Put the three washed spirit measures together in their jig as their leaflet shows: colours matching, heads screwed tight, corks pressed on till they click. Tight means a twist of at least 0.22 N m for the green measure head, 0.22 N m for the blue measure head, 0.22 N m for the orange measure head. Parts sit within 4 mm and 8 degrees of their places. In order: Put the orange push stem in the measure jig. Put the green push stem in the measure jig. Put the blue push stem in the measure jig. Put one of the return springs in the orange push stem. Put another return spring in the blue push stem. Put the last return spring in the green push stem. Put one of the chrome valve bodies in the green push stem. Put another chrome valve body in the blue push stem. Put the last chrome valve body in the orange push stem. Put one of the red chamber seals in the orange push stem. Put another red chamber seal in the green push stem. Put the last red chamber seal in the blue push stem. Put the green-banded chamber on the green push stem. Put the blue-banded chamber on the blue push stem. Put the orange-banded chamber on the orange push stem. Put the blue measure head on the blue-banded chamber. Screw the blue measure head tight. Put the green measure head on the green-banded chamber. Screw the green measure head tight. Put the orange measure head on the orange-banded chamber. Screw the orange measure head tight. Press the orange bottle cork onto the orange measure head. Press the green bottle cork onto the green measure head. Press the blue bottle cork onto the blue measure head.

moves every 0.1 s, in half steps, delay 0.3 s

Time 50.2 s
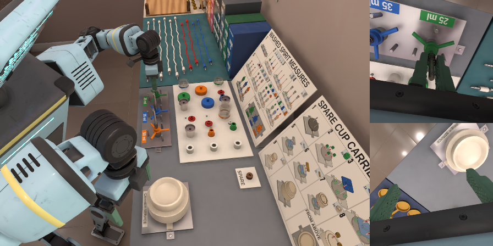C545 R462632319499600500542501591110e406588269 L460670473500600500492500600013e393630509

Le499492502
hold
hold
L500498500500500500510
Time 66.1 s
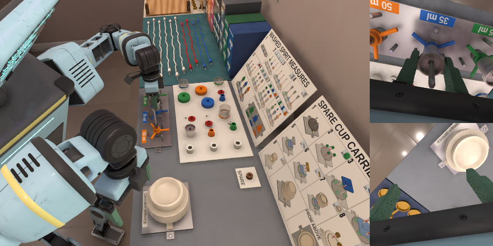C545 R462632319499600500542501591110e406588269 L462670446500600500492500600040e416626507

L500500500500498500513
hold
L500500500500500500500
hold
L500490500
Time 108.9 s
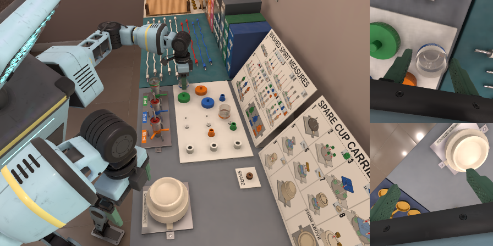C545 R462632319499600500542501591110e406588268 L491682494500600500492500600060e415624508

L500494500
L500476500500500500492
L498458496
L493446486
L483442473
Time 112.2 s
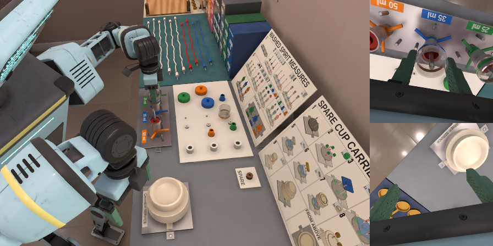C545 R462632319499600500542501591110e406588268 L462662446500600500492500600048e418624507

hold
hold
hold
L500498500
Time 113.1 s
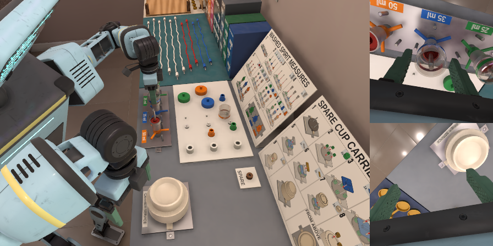C545 R462632319499600500542501591110e406588268 L462660446500600500492500600062e418623507

L561492496
L580514494
L594526493
L602532494
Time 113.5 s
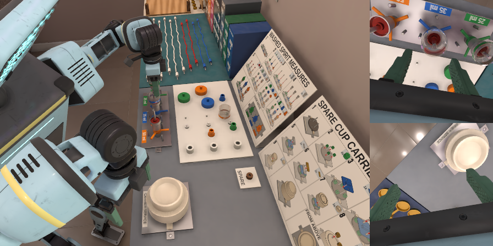C545 R462632319499600500542501591110e406588268 L469650445500600500492500600062e427620504

L604534493
L603534492
L603536492e560488459
L602534494
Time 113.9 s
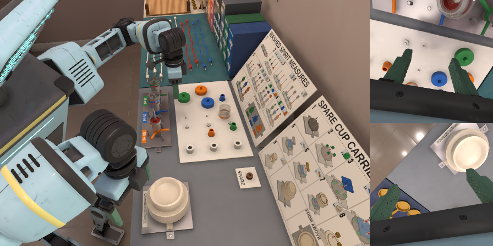C545 R462632319499600500542501591110e406588268 L487655444499600500492500600062e436617499

L602534494
L602532494
L600534495
L580528494
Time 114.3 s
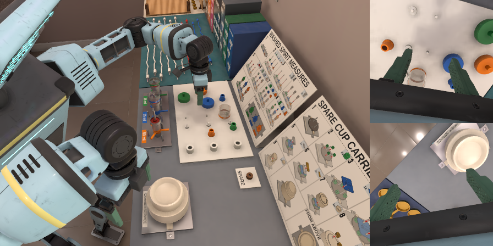C545 R462633319499600500542501591110e406589268 L509663442499600500492500600062e449613490

L554518495
L527508499
L510504501
hold
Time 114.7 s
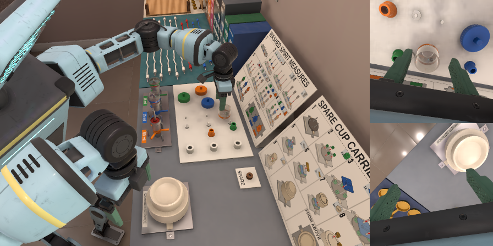C545 R463632319499600500542501591110e406588269 L531669441499600500492500600062e463612474

hold
L500514500
L500526500
L497532500e500498500
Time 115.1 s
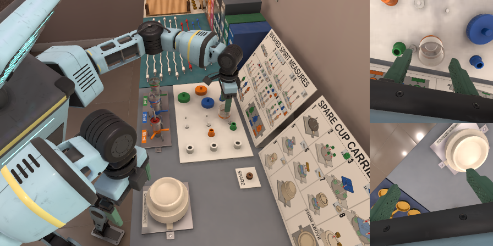C545 R462632319499600500542501591110e406588269 L534670441500600500492500600062e464612474

L498528499e503496497
L500520500e501504498
L500516500
L500508500
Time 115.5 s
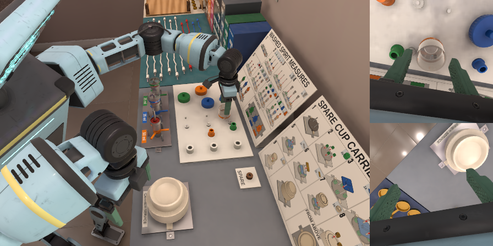C545 R462632319499600500542501591110e406588268 L533675441500600500492500600062e464612473

L500506500
hold
hold
L500498500500500500481
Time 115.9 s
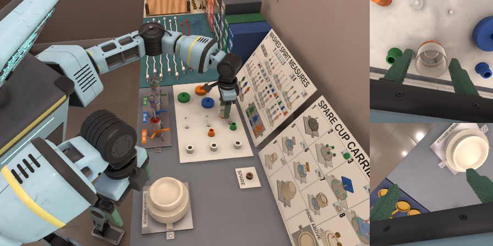C545 R462632319499600500542501591110e406588268 L533679441500600500492500600062e464613473

hold
L500500500
hold
L500498500
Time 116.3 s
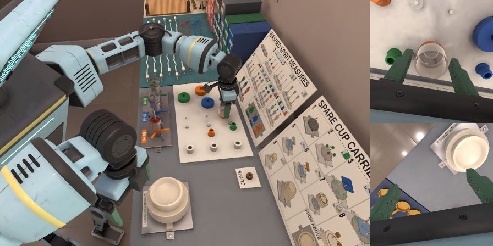C545 R462632319499600500542501591110e406588268 L533679441500600500492500600055e464613473

L500482500500500500494
L500464500
L496446499
L488436495
L465442489
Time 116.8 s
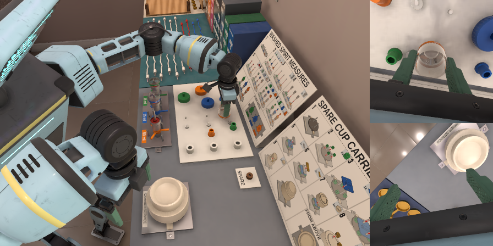C545 R463632319499600500542501591110e406588268 L533676441500600500492500600047e464612473

L440454481
L424458476
L417456472
L412456471
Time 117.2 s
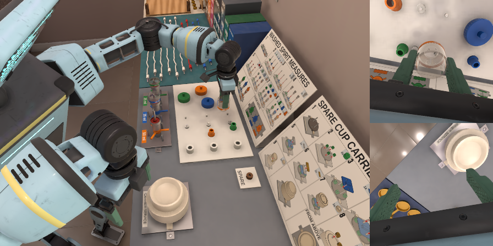C545 R463632319499600500542501591110e406588268 L528664439501600500492500600047e460608478

L411456470
L412456471
L412456471
L412456471e486506514
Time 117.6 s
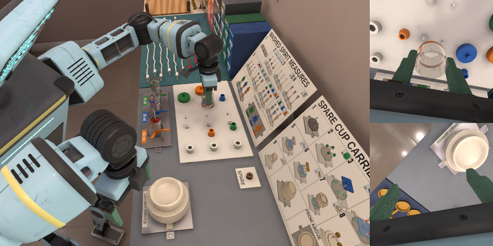C545 R462632319499600500542501591110e406588268 L512655434501600500492500600047e454607485

L412456471e490504509
L411458473e491490505
L412458471e494484501
L417472472
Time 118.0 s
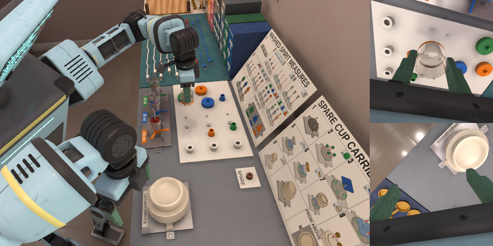C545 R462632319499600500542501591110e406588268 L493645427501600500492500600047e449607489

L427486475
L441498480
L457508485
L476506491
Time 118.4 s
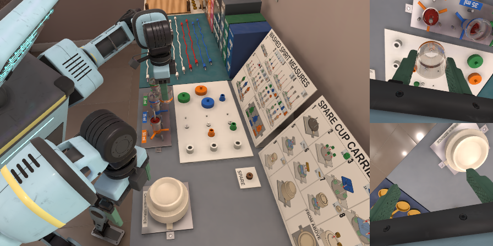C545 R462632319499600500542501591110e406588268 L474637421501600500492500600047e447605490

L493502496
hold
hold
L500522500
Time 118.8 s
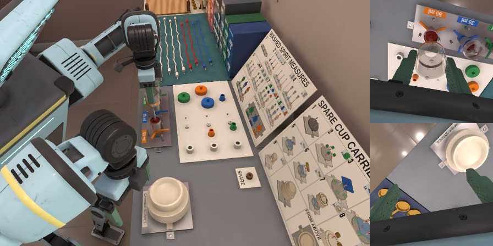C545 R462632319499600500542501591110e406588268 L464638418500600500492500600047e447604490

L497542500
L497544500
L500542500
L500548500
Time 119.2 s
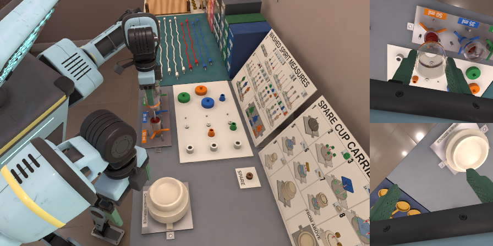C545 R462632319499600500542501591110e406588268 L464643418500600500492500600047e447606491

L500554500
L500544500
L500530500
L500516500
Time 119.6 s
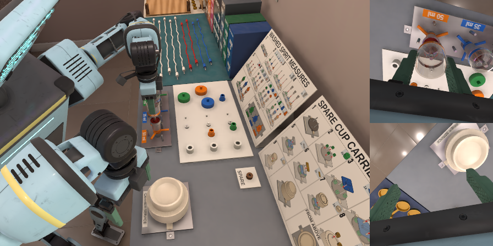C545 R462632319499600500542501591110e406588268 L464652418500600500492500600047e446608492

L500510500
hold
hold
hold
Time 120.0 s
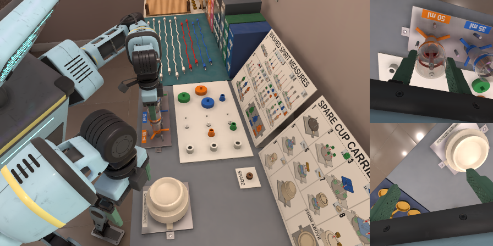C545 R462632319499600500542501591110e406588268 L464658418500600500492500600047e445610493

L500500500500500500515
hold
hold
hold
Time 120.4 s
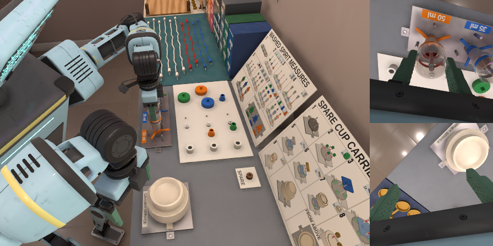C545 R462632319499600500542501591110e406588268 L464658418500600500492500600048e445610493

L500488500
L500470500
L505454504500502500500
L514446512500504500500
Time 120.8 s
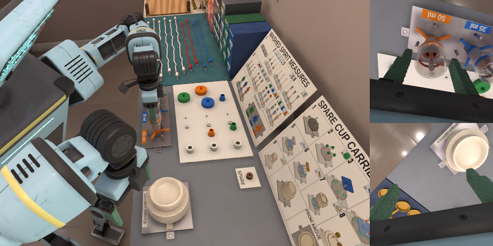C545 R462632319499600500542501591110e406588268 L464658418500600500492500600062e445610493

L528456523500508500500
L542482535500512500500
L554510545502516501504
L567532553502520501500
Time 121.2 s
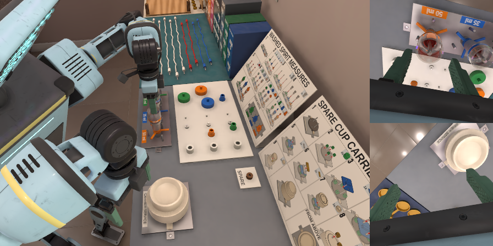C545 R462632319499600500542501591110e406588268 L466648420500600500494500600062e445608493

L575544560500524500506
L577548564501524498500
L575548563501522498500
L577548564500522500500
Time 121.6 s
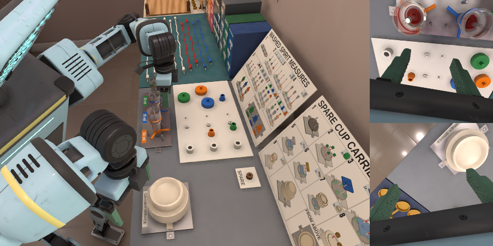C545 R462632319499600500542501591110e406588268 L479651430499600500508500600069e442611495

L577548564498524499500
L578548562500524497500
Re500498500 L578548562501524498500e517504488
L578548562501524498500
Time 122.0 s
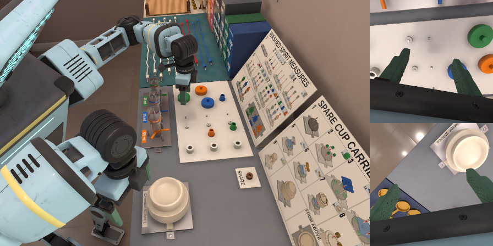C545 R462632319499600500542501591110e406588268 L498663446499600499527501596069e440615497

L567544553500520497500
L550530539500514497500
L530516523501508498500
L514506509501504498500
